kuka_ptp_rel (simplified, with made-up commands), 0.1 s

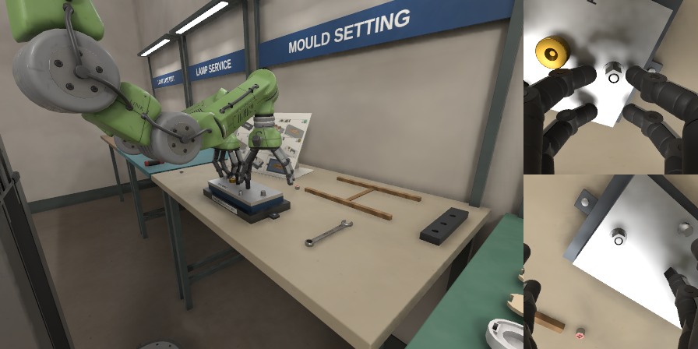R joints -14 -5 46 73 116 152 3, 489 -101 104, 0 -1 -100, -62 79 -1, 126, tips 19 -74 147, 18 74 147, -18 62 151, -18 -74 147. L joints -10 4 22 88 116 152 57, 486 124 71, -1 1 -100, -35 94 1, 23, tips 19 19 146, 18 -20 147, -18 -19 146, -18 19 147. Torso joints 769. Base. Camera 62 -655 325, 57 77 -29, 80 -60 -3

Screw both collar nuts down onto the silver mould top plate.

R: PTP_REL {A1 1.53, A2 -0.24, A3 -0.08, A4 0.40, A5 0.13, A6 0.05, A7 0.29}
R: GRIP(117.2)
R: SET_index({index_x 0.0, index_y 1.9, index_z 0.5})
R: SET_middle({middle_x 0.0, middle_y -1.0, middle_z 1.4})
R: SET_ring({ring_x 0.0, ring_y -1.9, ring_z 0.1})
L: PTP_REL {A1 -0.17, A2 -0.99, A3 3.08, A4 -0.97, A5 -3.01, A6 3.34, A7 -2.80}
L: GRIP(22.7)
